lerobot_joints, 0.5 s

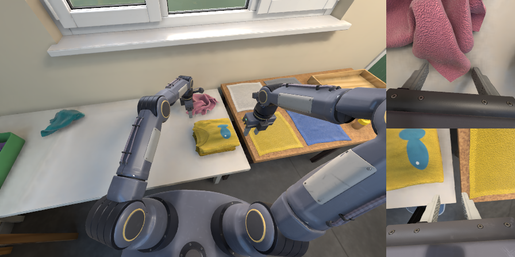R joints 3 20 4 108 -26 56 4, 425 -240 170, -1 0 -100, 22 -98 0, 39. L joints -11 82 -5 31 -11 69 -62, 678 59 13, 1 -8 -100, -97 -24 1, 81. Torso joints 525. Base. Head 3 55. Camera 46 3 728, 57 3 -82, 5 -100 0
{"right_j1.pos": 2.8, "right_j2.pos": 20.4, "right_j3.pos": 4.3, "right_j4.pos": 107.7, "right_j5.pos": -26.2, "right_j6.pos": 55.5, "right_j7.pos": 4.4, "right_grip.pos": 36, "left_j1.pos": -10.8, "left_j2.pos": 82.3, "left_j3.pos": -5.0, "left_j4.pos": 31.3, "left_j5.pos": -11.0, "left_j6.pos": 68.6, "left_j7.pos": -61.8, "left_grip.pos": 74, "t1.pos": 525.1, "forward.pos": 0.0, "left.pos": 0.0, "turn_left.pos": 0.0, "pan.pos": 2.9, "tilt.pos": 55.0}

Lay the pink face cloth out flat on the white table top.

{"right_j1.pos": 2.8, "right_j2.pos": 20.4, "right_j3.pos": 4.3, "right_j4.pos": 107.7, "right_j5.pos": -26.2, "right_j6.pos": 55.5, "right_j7.pos": 4.4, "right_grip.pos": 36, "left_j1.pos": -10.6, "left_j2.pos": 82.2, "left_j3.pos": -4.8, "left_j4.pos": 31.8, "left_j5.pos": -11.0, "left_j6.pos": 67.8, "left_j7.pos": -62.3, "left_grip.pos": 56, "t1.pos": 525.0, "forward.pos": 0.0, "left.pos": -0.2, "turn_left.pos": 0.0, "pan.pos": 3.0, "tilt.pos": 55.0}
